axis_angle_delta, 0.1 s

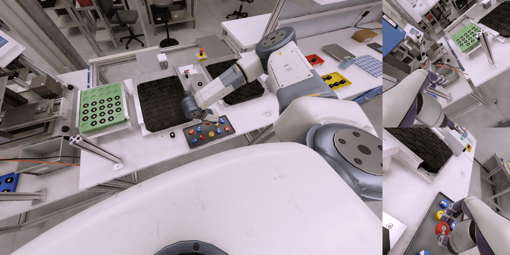R 409 -256 923, 0 0 -100, -5 -100 0, 22, tips 15 29 124, 24 67 125, 6 66 125, -10 41 58, -22 41 52. L 163 495 1257, 0 0 -100, -100 0 0, 96, tips 15 12 123, 21 -106 124, 4 -106 125, -13 -107 122, -28 -104 102. Base. Head -23 62. Camera 110 -25 1536, 43 -19 -88, -39 -92 0

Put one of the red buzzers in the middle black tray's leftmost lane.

right position: 0.4 1.0 0.3; rotation: 0.00 0.00 1.00 3.0; gripper: 0.8; thumb: 0.1 1.9 -0.6; index: -0.1 -0.9 -0.3; middle: 0.0 -0.9 -0.3; ring: 0.0 0.0 -0.1; little: 0.0 0.0 0.0
left position: 0.0 0.0 0.0
base: 0.0 0.0 0.0
head: 0.2 -0.1
